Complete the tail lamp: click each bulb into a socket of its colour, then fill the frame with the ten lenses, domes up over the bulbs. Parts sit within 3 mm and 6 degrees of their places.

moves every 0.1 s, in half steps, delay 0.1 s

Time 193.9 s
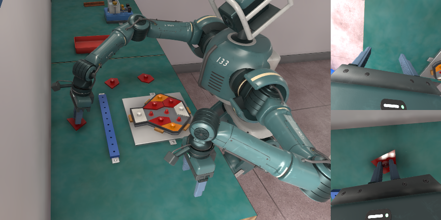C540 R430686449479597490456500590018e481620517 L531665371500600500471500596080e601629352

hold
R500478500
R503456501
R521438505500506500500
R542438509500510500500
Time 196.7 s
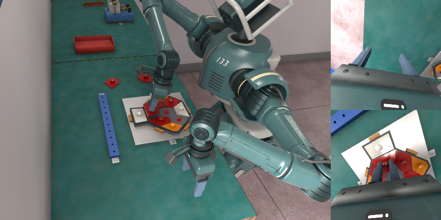C540 R499676461478597498495501600018e492588526 L531665371500600500471500596080e601629352

R500520500
R500516500
R500512500
R500510500
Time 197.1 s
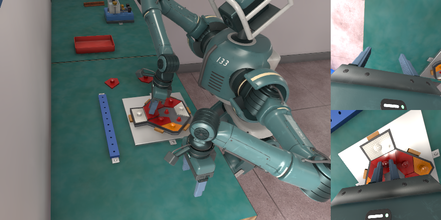C540 R499679461477597498495501600018e492589525 L531665371500600500471500596080e601629352

R500506500
hold
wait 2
R498502501
R497504499
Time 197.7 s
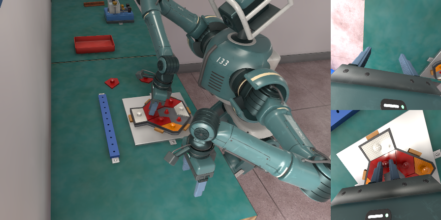C540 R499680461477597498495501600018e491590525 L531665371500600500471500596080e601629352

R497504499
R497504499501500502510
hold
hold
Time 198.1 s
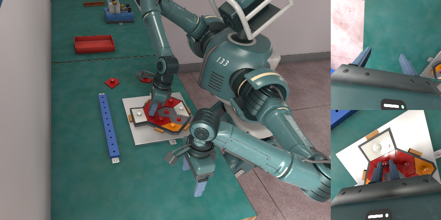C540 R499681461477597498495501600023e491590524 L531665371500600500471500596080e601629352

hold
hold
hold
R500478500
R496458506
